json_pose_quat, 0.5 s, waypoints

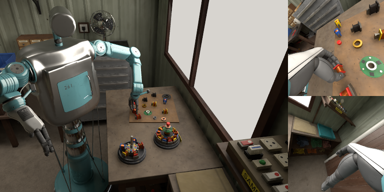R 451 -375 437, 0 0 -100, 100 0 0, 96, tips 15 -12 123, 21 106 124, 4 106 125. L 237 384 46, 25 -7 -97, 93 -25 26, 29, tips 15 -26 124, 24 -70 125, 7 -70 125. Base. Camera 1038 -567 960, -51 67 -54, 79 62 2
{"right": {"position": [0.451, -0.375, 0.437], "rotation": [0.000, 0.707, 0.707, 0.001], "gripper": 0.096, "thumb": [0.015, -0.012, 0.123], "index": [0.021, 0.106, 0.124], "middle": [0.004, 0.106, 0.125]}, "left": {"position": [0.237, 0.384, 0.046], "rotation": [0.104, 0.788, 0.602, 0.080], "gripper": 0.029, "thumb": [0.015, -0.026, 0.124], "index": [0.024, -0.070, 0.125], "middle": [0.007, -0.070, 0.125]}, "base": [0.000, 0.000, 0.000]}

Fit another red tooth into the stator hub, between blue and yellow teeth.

{"left": {"position": [0.278, 0.313, 0.110], "rotation": [0.092, 0.701, 0.701, 0.089], "gripper": 0.013, "thumb": [0.016, -0.040, 0.120], "index": [0.023, -0.062, 0.123], "middle": [0.006, -0.061, 0.122]}}
